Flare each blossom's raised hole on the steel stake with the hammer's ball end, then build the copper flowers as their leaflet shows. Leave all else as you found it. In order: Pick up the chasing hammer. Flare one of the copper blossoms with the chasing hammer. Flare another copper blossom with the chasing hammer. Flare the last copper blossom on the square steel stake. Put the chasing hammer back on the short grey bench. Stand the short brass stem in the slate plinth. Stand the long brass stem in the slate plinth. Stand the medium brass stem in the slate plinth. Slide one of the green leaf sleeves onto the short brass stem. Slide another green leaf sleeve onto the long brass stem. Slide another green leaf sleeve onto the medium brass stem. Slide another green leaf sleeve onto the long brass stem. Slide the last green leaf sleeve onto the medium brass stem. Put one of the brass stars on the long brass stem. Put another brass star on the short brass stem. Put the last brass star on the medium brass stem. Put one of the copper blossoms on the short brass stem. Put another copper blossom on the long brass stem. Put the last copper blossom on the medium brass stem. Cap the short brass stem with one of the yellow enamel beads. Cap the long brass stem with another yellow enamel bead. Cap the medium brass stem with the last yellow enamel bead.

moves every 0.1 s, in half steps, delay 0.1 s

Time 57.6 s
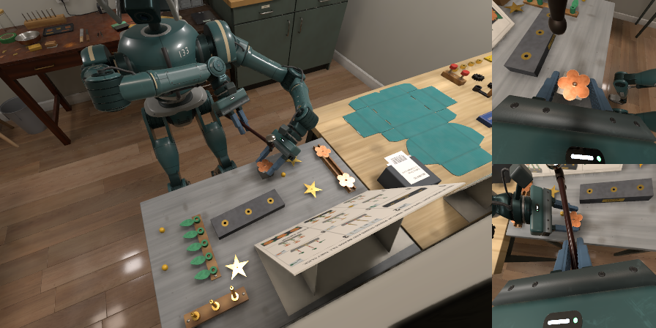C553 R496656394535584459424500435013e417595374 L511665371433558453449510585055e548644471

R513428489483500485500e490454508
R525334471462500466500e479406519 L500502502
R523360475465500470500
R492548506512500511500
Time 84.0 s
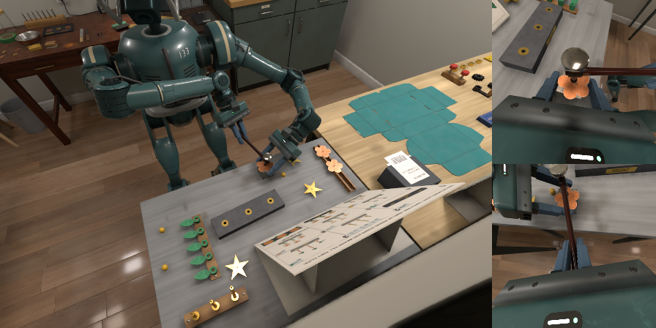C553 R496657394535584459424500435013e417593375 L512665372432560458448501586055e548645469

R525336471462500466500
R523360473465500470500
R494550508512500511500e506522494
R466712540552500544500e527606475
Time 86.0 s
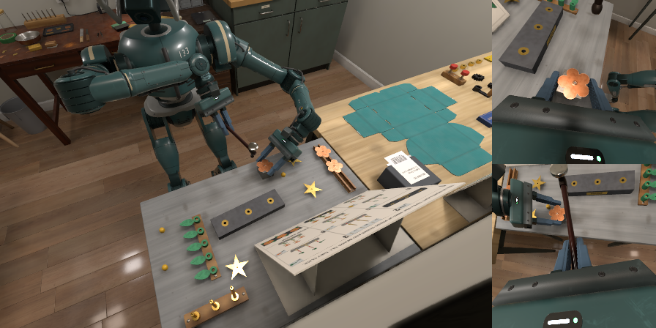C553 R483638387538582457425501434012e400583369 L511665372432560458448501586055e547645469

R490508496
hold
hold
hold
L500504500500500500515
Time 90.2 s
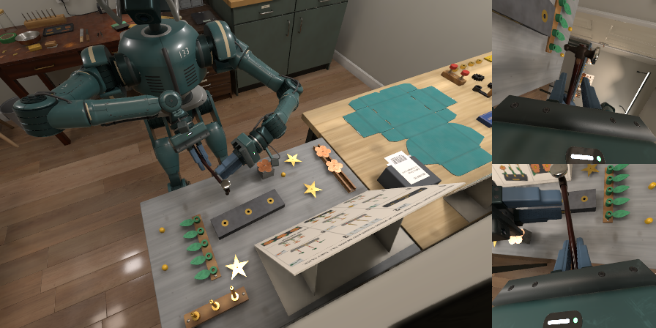C553 R467648360541575448421500438012e376592361 L476643348425531442476405481028e541644449

L490504492
L494502496
hold
L500500500
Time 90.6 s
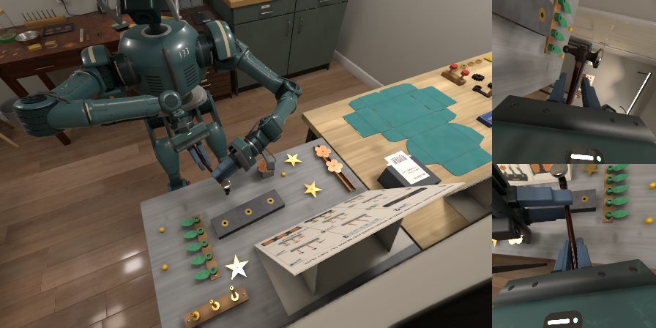C553 R467648360541575448421500438012e376592361 L475643347425531442476405481028e541644448

L500500500500500500472
hold
hold
hold
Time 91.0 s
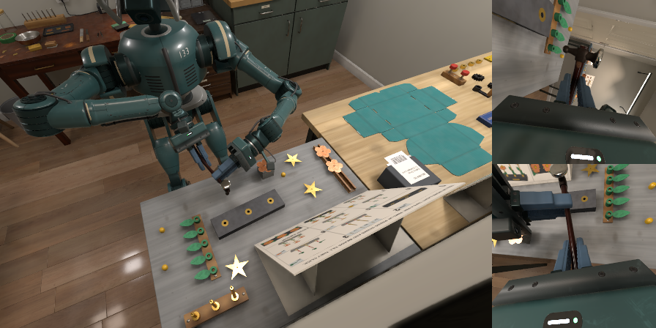C553 R467648360541575448421500438012e376592361 L474643347425531442476405481012e541644448

hold
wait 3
R500500500500500500528
hold
hold
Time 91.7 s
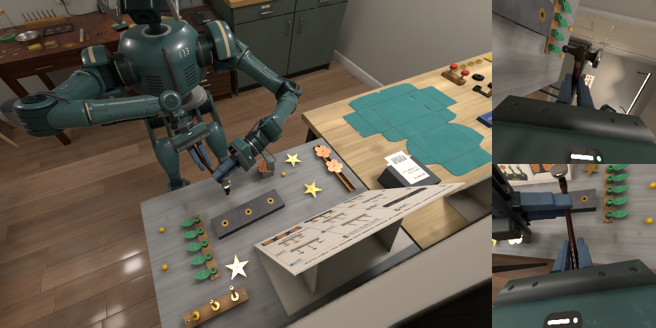C553 R467648360541575448422500438024e376592361 L474644347425531442476405481011e541644448

hold
hold
R500500500
R498496502
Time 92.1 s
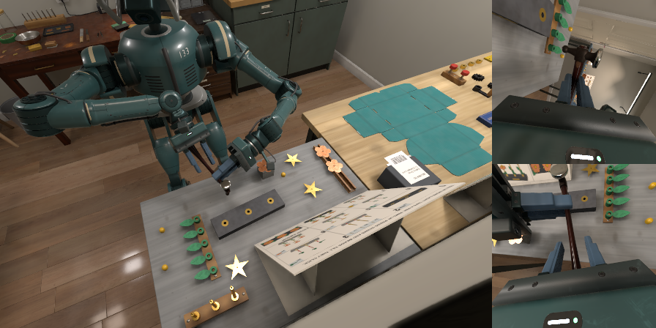C553 R467648360541575448422500438040e376592361 L474644347425531442475405481011e541644448

R496490506
R489480514e490482504
R481468523e488474507
R477460529e486472509
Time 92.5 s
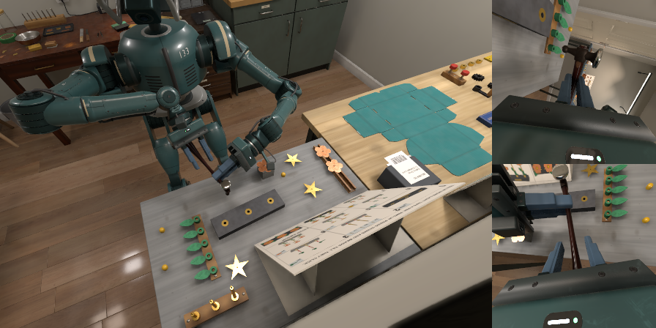C553 R465645362541575448422500438040e375590361 L475643347425531442476405481011e541644448

R477456531e484472509
R477460523e482476509 L500492500500500498500
R482468509e480482507 L500480500498500494500
R470472493502496504500 L496470500493504482500
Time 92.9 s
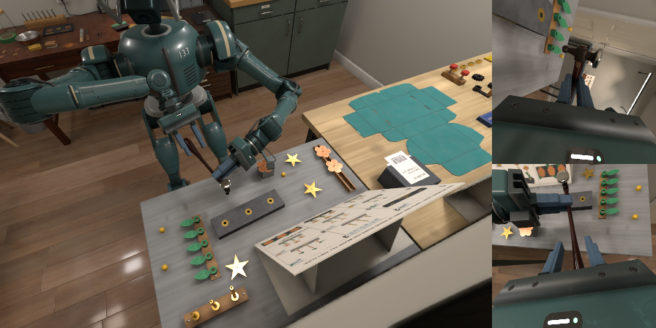C553 R460636368541575448421500438040e371584363 L475642347425532442474405481011e541644447

R447468480506490508500 L494460500488512461500
R419466470509484512500 L482460499485518445500
R398470463511478517500 L470470497481524433500
R388476461513474519500 L462490494481532429500
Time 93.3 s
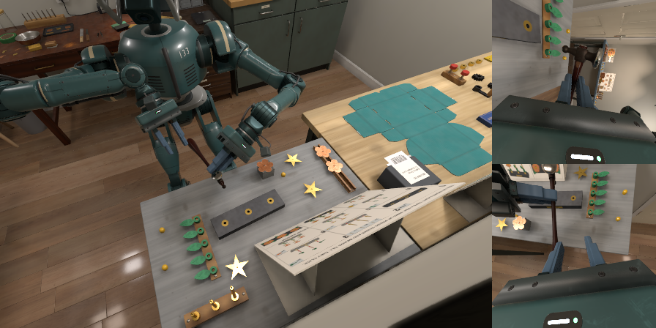C553 R447629363540581456428498431040e356584366 L472635347432549445444417495011e542634442

R386482459515474519500e390530541 L458514492485536429500
R386488459515474519500e406532544 L458534492487540431500
R384492459513472519500e418536544 L464542494491544434500
R390500461513474517500e436534539 L468546497495548436500
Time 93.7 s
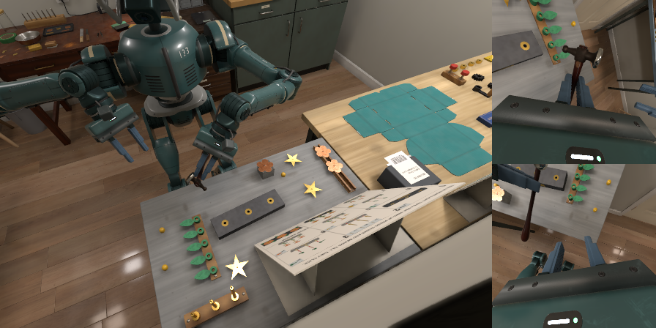C553 R418625353535591475446498416040e326593377 L462640345455578457411464529011e532619425

R404508465511480513500e450530534 L470548499499552438500
R429516473508488508500 L474550499503554442500
R457520482502494504500 L478550501507556444500
R480516491500498502500 L480552501513560447500
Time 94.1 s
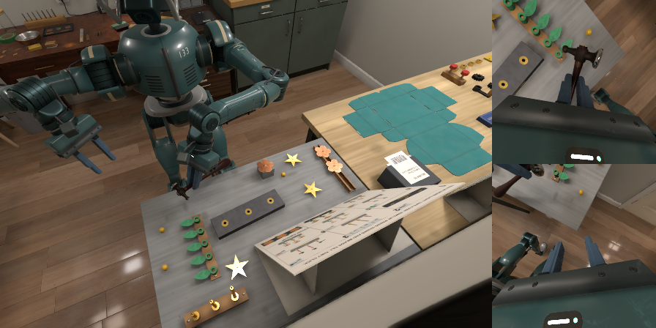C553 R402627347531594485455501411040e319598382 L457650345476593471421499561011e522613417

R494508498 L482554501516560451500
L484558501516554459500
L488568501515540471500
L492564500511524482500
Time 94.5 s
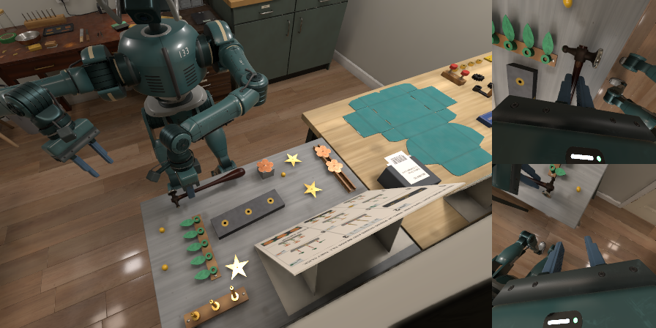C553 R401629347531594485455500411040e317600383 L453665345503599489459511590011e502612407

L496546500
L498526500
L500514500
L500508500500500500511
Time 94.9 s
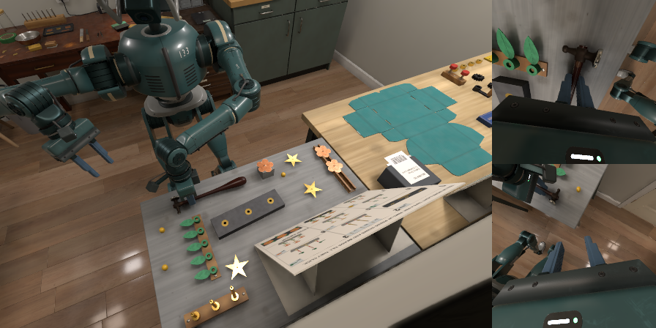C553 R401629347531594484455500411040e317600383 L453673345505599490463511592011e500615407

hold
hold
hold
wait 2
L500492500
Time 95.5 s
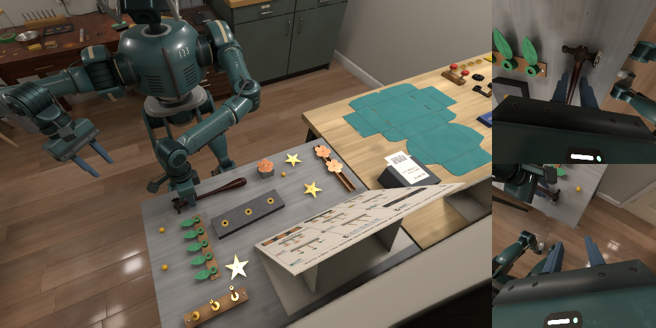C553 R401629347531594484455500411040e317600383 L453673345505599490463511592022e500615407

L500482502
L502464506
L509448514498498500500
L536436534496490504500
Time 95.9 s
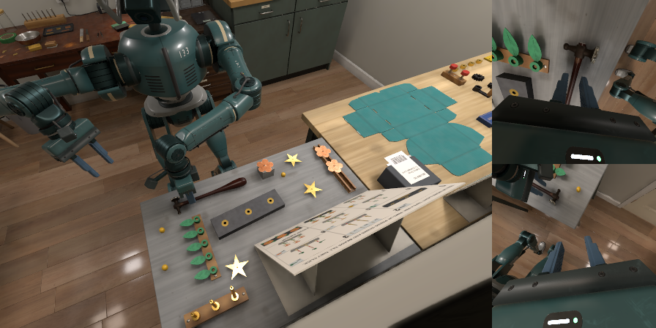C553 R401629347531594484455500411040e317600383 L453665347505599489462512592022e502611407

L568430553494480506500
L585432564492470510500
L589438568491464512500
L591444570491462514500
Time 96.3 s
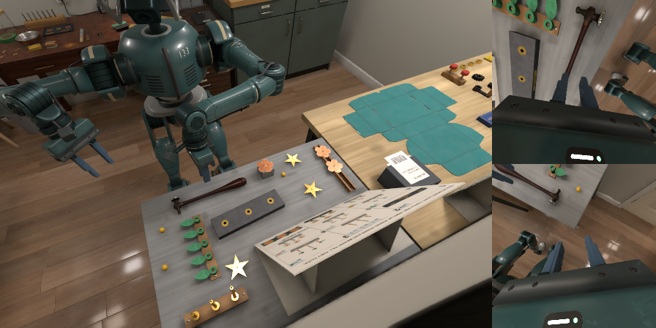C553 R401629347531594485455500411040e317600383 L470651359501599483444515581022e524605419

L593448570491462514500
L593450570491464514500
L593452570493464516500
L595454572493462518500
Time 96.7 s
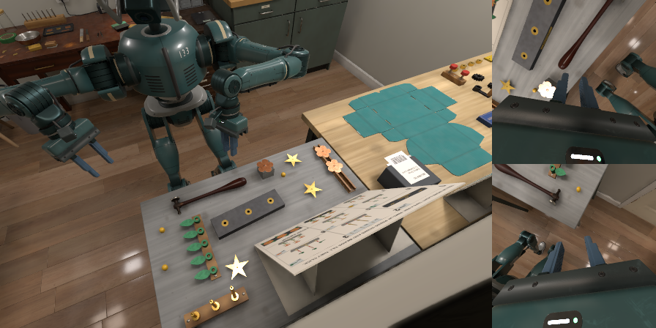C553 R401629347531594485455500411040e317600383 L490639375496597476422512561022e544604440

L597454573493462518500
L597458573495464516500
L595462572495466516500e532500620
L589472566495472514500e523502617
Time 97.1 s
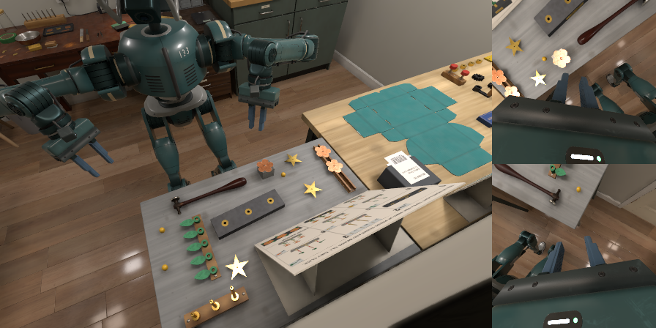C553 R401629347531594485455500411040e317600383 L511630390492595469407504537022e554605466

L577482558498482510500
L552496540500492506500
L531506523
L514506509
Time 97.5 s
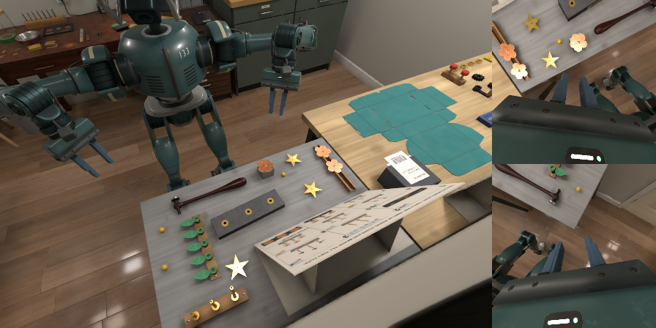C553 R401629347531594484455500411040e317600383 L523628399489594467404499529022e556606480

L504502502
hold
hold
B504500504
B515499516
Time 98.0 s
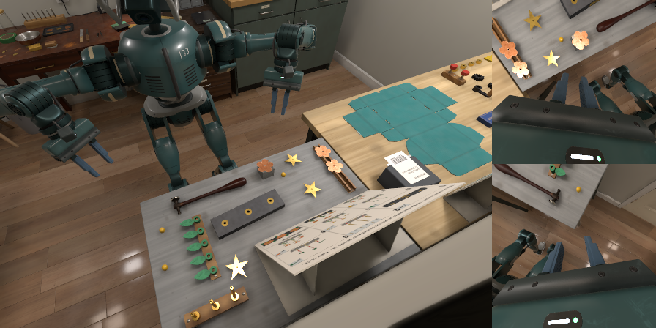C553 R401629346531594484455500411040e318600382 L524628400490594467404500529022e556606482

B531497531
B544496544
B552495552
B554495554
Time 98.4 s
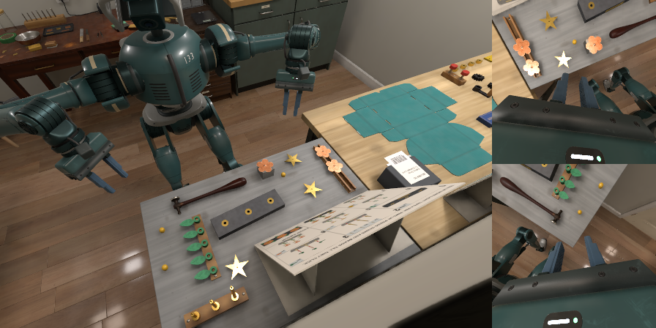C553 R423629328533594488467500406040e335600354 L538629397494594466401500517022e559606482

L500502500500498500500 B550496550
B540497541
B526498527
B510499511
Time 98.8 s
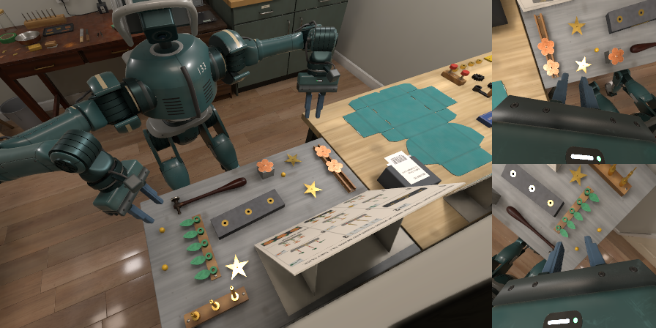C553 R446629313534594493478500402040e354600330 L552629395498594466400500504022e562607483

hold
hold
hold
L502500498
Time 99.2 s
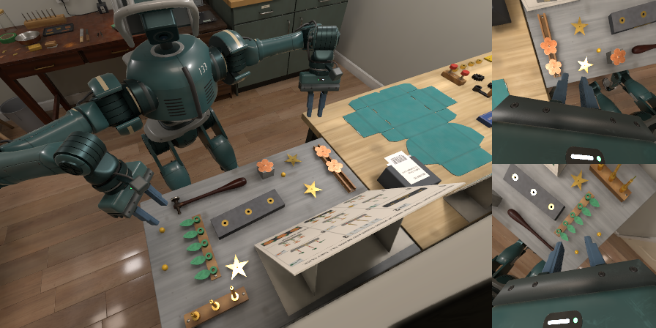C553 R447629313534594493479500402040e357600327 L553629395499594466400500503022e563607483

hold
hold
hold
R502492492502504500495
R503486480504510498500
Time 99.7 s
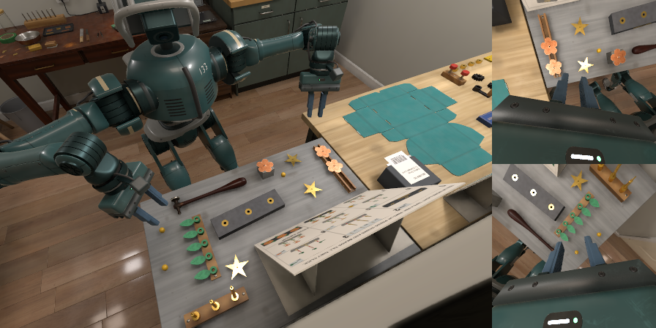C553 R447629312534594493479500402040e358599326 L553629395499594466400500503022e563606483

R508494464514530493500
R512506449527552489500
R515514443537568488500
R517518443541578488500
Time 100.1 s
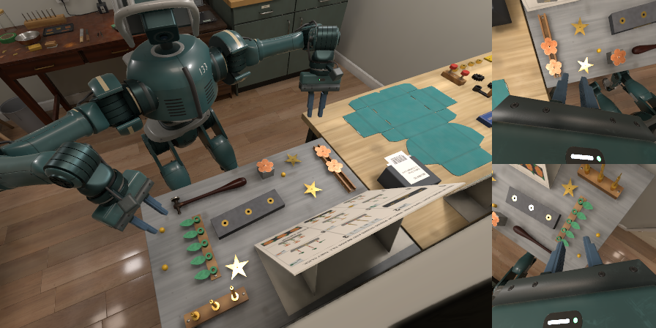C553 R449628303537593496452516414035e360600325 L553629395499594466400500503022e563606483

R515522443545582488500
R515526445547582490500e512504493
R515528445549582490500e514500493
R517526447548582492500
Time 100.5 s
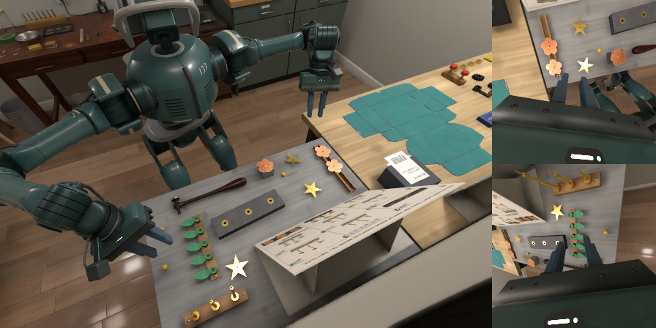C553 R453633291544590502415543468035e363601323 L553629395499594466400500503022e563606483

R517528447550580494500
R517530447552578494500
R517532447554578495500
R516530449556576497500
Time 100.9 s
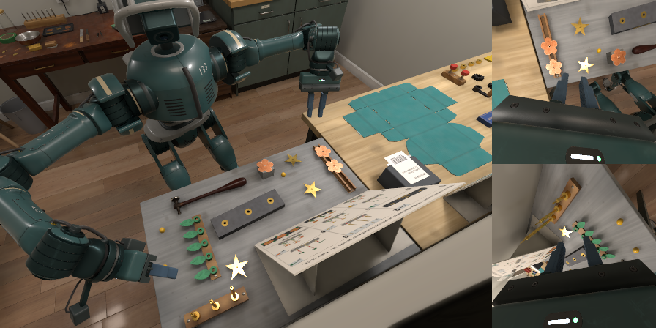C553 R456639281550586507417546531035e368602321 L553629395499594466400500503022e563607483

R518532451558576499500
R520534451558574501500
R520538453552564500500
R520538459542550500500
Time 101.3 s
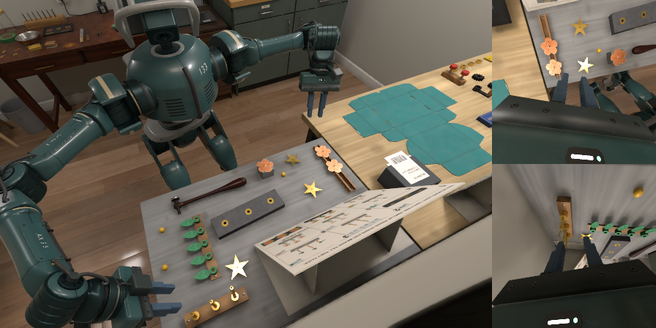C553 R460646270557581512453520586035e377605317 L553629395499594466400500503022e563606483

R517532473526530501500
R513520487510512500500
R508510494
R504506498
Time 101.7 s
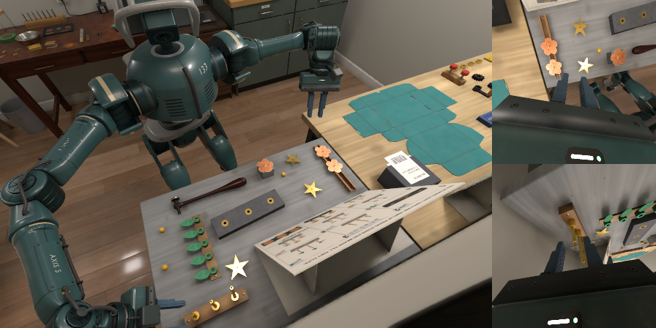C553 R464653263560579515476500597035e385608315 L553629395499594466400500503022e563606483

R502504498500500500500
hold
hold
hold
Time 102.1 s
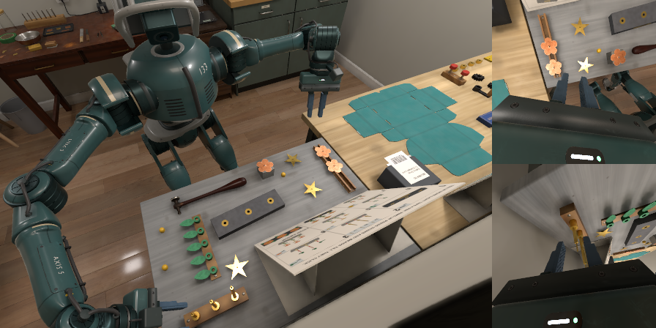C553 R464654263560579515476500597035e386608315 L553629395499594466400500503022e563606483

hold
hold
R498500502
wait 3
R504506502500502500487
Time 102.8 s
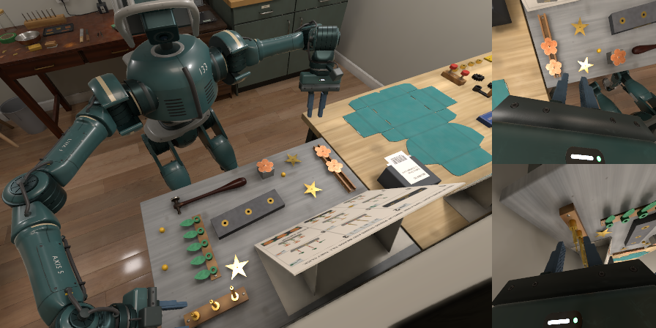C553 R464654263560579515476500597035e385608315 L553629395499594466400500503022e563606483

R508514504
R516528507
R522534507
R518528507e510504498
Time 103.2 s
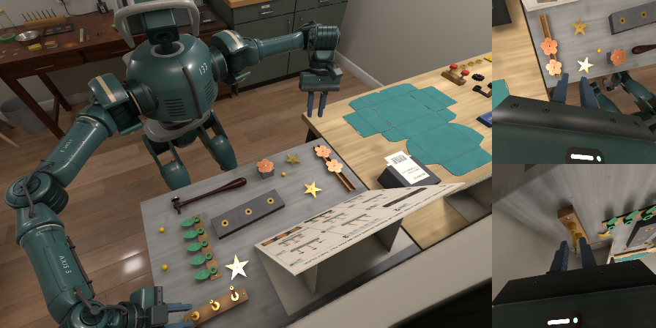C553 R467659264560579514477500597022e387610315 L553629395499594466400500503022e563607483

R512514503
R506506500
R504506500498500500478
hold
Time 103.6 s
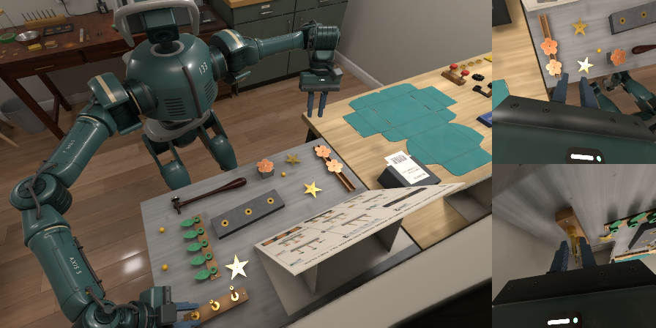C553 R469662265560579514477500597022e388610315 L553629395499594466400500503022e563606483

hold
hold
hold
R500494500
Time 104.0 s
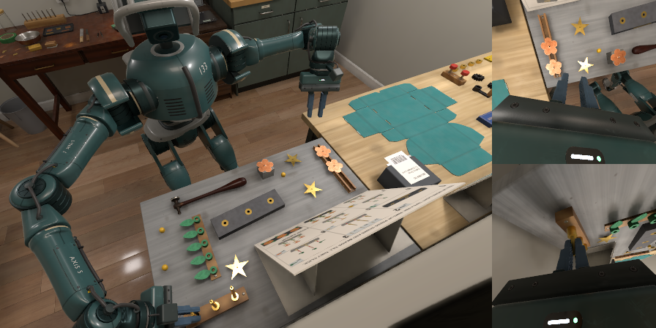C553 R469662265560579514477501597007e388610315 L553629395499594466400500503022e563606483

R498486502
R496470508
R493456520500498502500
R493446560502492502500
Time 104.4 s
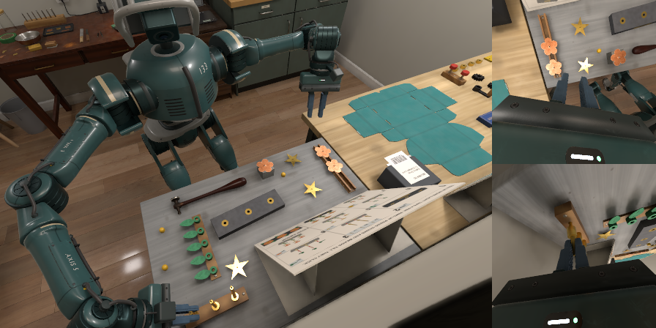C553 R468656267560579514477501597007e385608315 L553629395499594466400500503022e563606483

R500444592500484502500
R513454609500478504500
R529464615500472504500
R543474616500470502500
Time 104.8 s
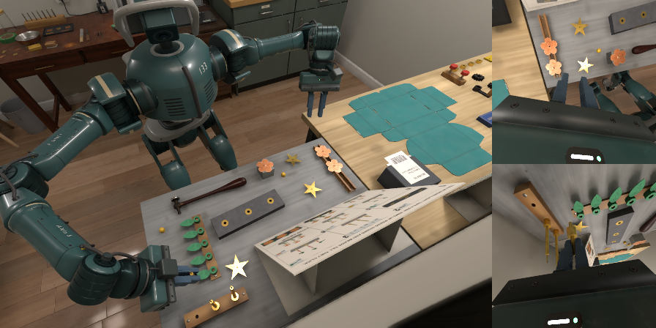C553 R471646289555581522462501593007e377603317 L553629395499594466400500503022e563606483

R551480614500470502500e524480497
R557486613500468502500
R561490611502470502500
R565494607502470500500
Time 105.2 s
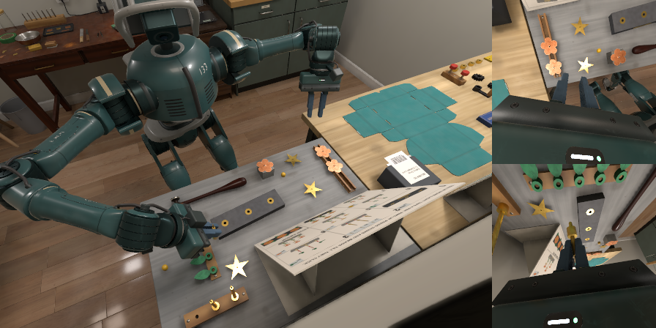C553 R481643311548581532444500583007e382600317 L553629395499594466400500503022e563607483

R567498601502470498500
R574504598502470498500
R578510594502472498500
R584520582502472496500
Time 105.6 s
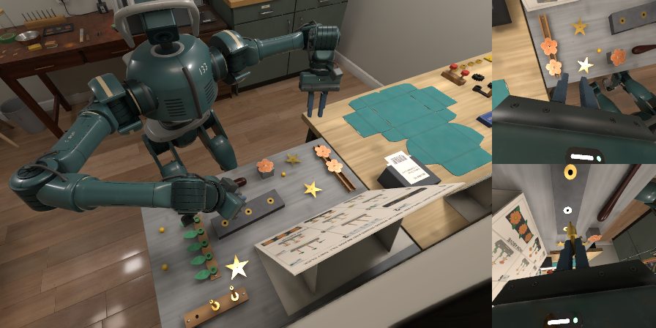C553 R499643336539581545425499566007e402599315 L553629395499594466400500503022e563606483

R587528566502476496500
R580540536502484498500
R566544505502492498500
R538538492
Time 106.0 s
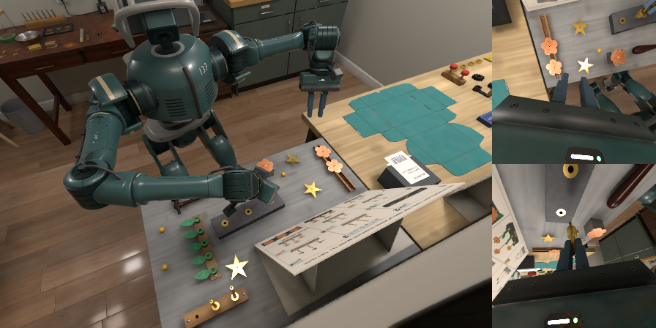C553 R516651345533579551417499555007e423604319 L553629395499594466400500503022e563606483

R512526493
R500514494498500500500
R500508496
R500504498500500500500
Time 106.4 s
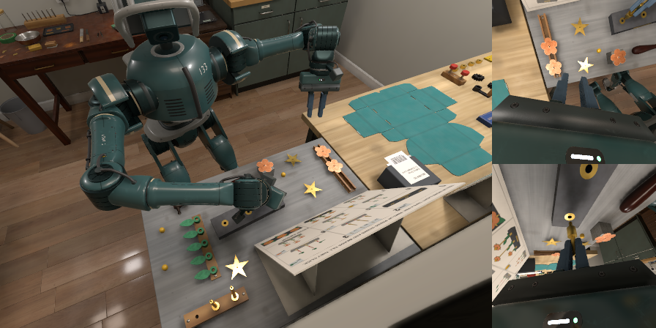C553 R518655344534579551416500555007e424606319 L553629395499594466400500503022e563606483

hold
R500500500
hold
R500500500
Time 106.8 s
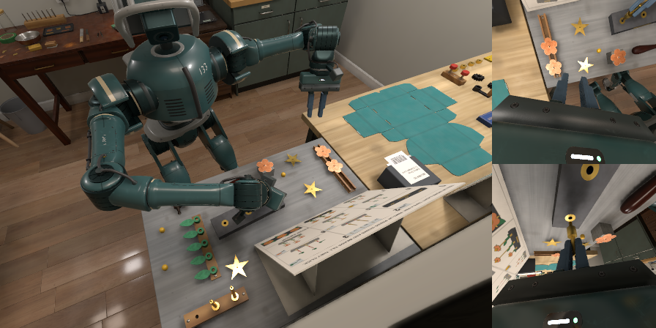C553 R518656344534579551417500555007e425607319 L553629395499594466400500503022e563606483

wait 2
R498504500
R498510500
R498510500
R500508500
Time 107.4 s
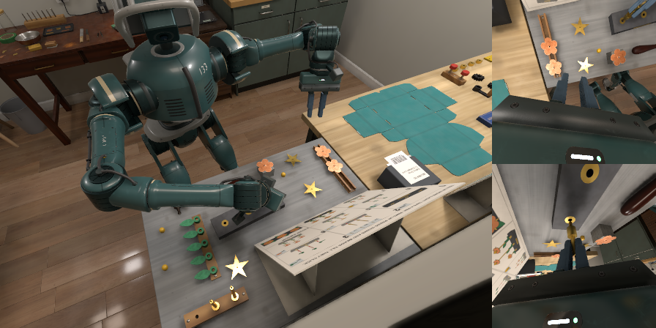C553 R518657344534579551417500555007e424607319 L553629395499594466400500503022e563607483

R500508500
R500510500
R500508500
R500510500
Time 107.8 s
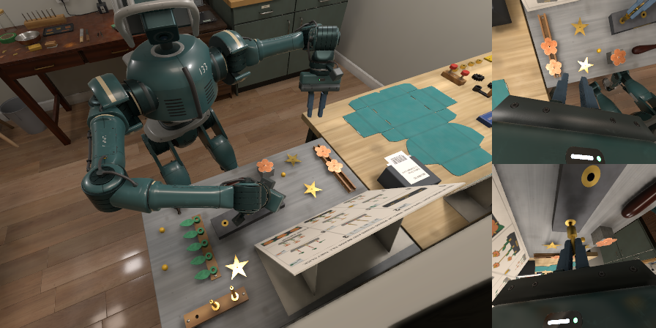C553 R518659344534579551417500555007e424608319 L553629395499594466400500503022e563606483

hold
hold
hold
R500508500
R500514500
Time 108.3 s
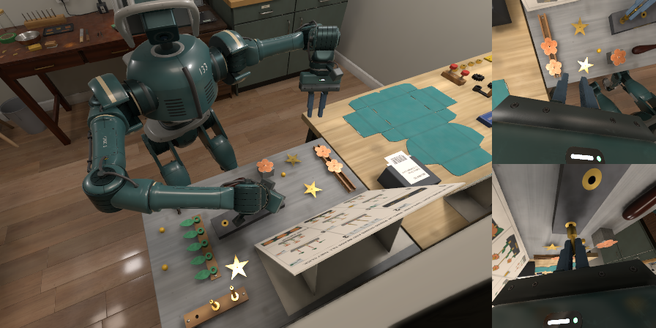C553 R518660344534579551417500555007e424609319 L553629395499594466400500503022e563606483

R500518500
R500520500
R500526500
R500532500
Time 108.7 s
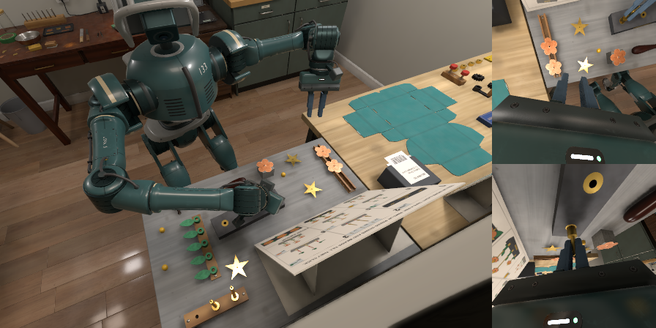C553 R518661344534579552417500555007e424610319 L553628395499594465400500503022e563606483

R500532500
hold
R500524500
R500516500
R500514500
